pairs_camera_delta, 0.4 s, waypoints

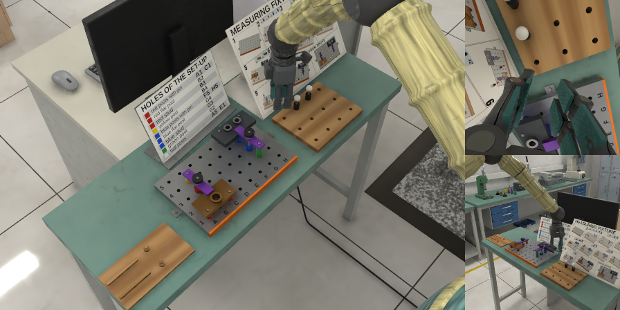R 138 -162 1495, 3 62 79, 15 78 -61, 35. Camera 1212, -3 -61 -79

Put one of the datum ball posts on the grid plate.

position x=+56 y=-35 z=+51 rotation rx=+0.4 ry=-4.0 rz=-5.2
